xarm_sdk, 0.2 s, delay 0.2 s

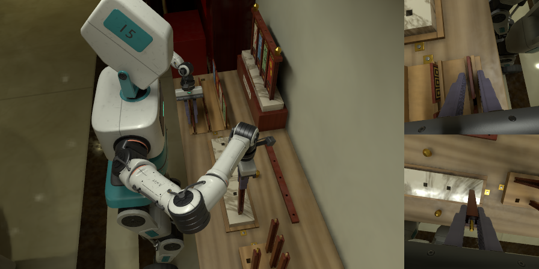R 400 -230 1025, 0 0 -100, 6 -100 0, 20. L 246 291 806, 3 -44 -90, -100 -6 0, 24. Base. Camera 261 -856 2029, 1 65 -76, 99 -9 -6
right.set_servo_cartesian([399.8, -230.2, 1024.8, -179.9, 0.2, 3.6])
right.set_gripper_position(131)
left.set_servo_cartesian([245.6, 291.5, 805.6, -179.8, -26.2, -86.8])
left.set_gripper_position(158)
base.move(0.0, 0.0, 0.0)

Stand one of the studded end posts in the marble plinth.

right.set_servo_cartesian([399.7, -230.1, 1013.7, -180.0, 0.2, 3.6])
right.set_gripper_position(1)
left.set_servo_cartesian([245.5, 291.9, 806.1, -179.8, -26.1, -86.7])
base.move(-0.1, 0.0, 0.0)
